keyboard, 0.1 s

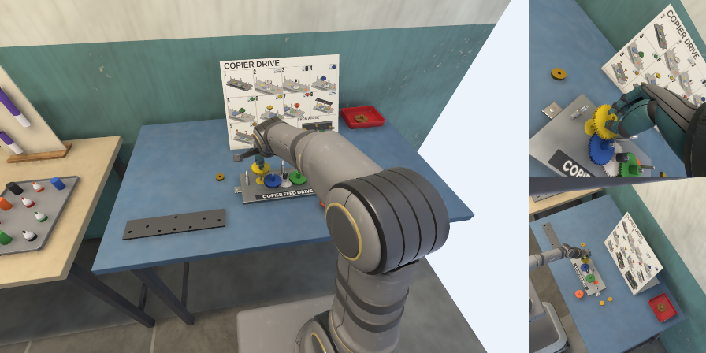R -12 488 514, 1 100 2, -16 -2 99, 7, tips 13 27 104, 20 47 105, 5 47 105. Base. Head -9 47. Camera 573, 0 73 69, 100 0 0

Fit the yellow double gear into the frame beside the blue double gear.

> f2 x7
